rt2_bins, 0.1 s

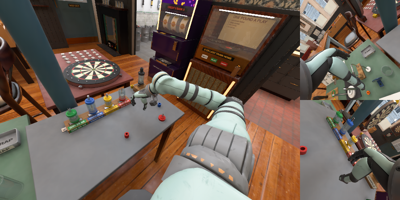R 380 -386 98, 0 0 -100, 98 19 0, 49, tips 13 8 104, 18 70 106, 3 70 105. L 516 205 284, 0 0 -100, -100 0 0, 81, tips 13 10 103, 18 -89 104, 3 -90 105. Base. Head -52 37. Camera 117 -70 515, 40 -63 -67, -78 -61 11

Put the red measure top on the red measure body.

0 118 120 126 129 129 142 99 128 128 128 128 128 128 128 128 128 128 128 128 128 128 128 0 128 128 128 128 128 128 128 128 128 128 128 128 128 128
